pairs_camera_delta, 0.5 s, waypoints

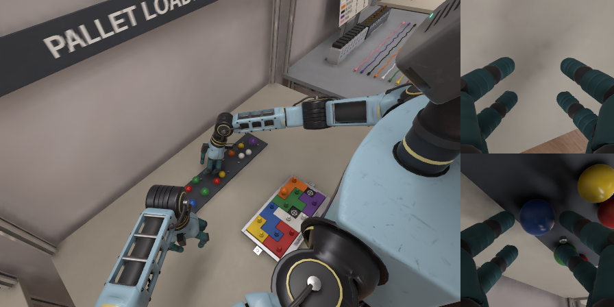R -90 54 957, -33 70 64, 28 71 -64, 38, tips 19 -27 131, 19 27 131, -19 28 131, -19 -27 131. L -113 241 652, 8 64 76, 98 -20 7, 40, tips 18 28 131, 19 -28 131, -19 -28 131, -19 28 131. Base. Camera 1651, -8 -64 -76

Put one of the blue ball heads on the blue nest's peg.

R: position x=+0 y=+1 z=+1 rotation rx=+0.2 ry=+0.0 rz=+0.1 grip=-11 thumb thumb_x=+0 thumb_y=+5 thumb_z=+0 index index_x=+0 index_y=-5 index_z=+0 middle middle_x=+0 middle_y=-5 middle_z=+0 ring ring_x=+0 ring_y=+5 ring_z=+0 | L: position x=+0 y=+0 z=+0 thumb thumb_x=+0 thumb_y=+0 thumb_z=+0 index index_x=+0 index_y=+0 index_z=+0 middle middle_x=+0 middle_y=+0 middle_z=+0 ring ring_x=+0 ring_y=+1 ring_z=+0 | base forward=+0 left=+0 turn_left=+0.0
